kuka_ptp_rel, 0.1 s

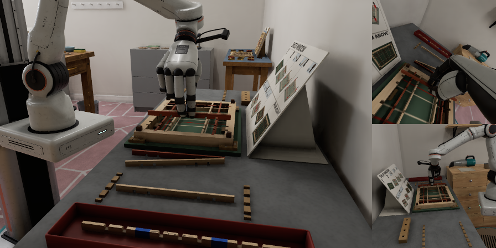R joints -21 11 106 -67 86 88, 586 40 79, 5 -4 -100, 26 -96 5, 1, tips 21 55 176, 33 76 178, 9 77 178, -15 60 79, -31 60 72. Torso joints 380. Camera 929 -645 314, -43 84 -34, 89 46 0

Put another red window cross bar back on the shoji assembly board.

PTP_REL {A1 -2.69, A2 0.24, A3 -0.20, A4 -0.29, A5 1.90, A6 1.32}
GRIP(0.0)
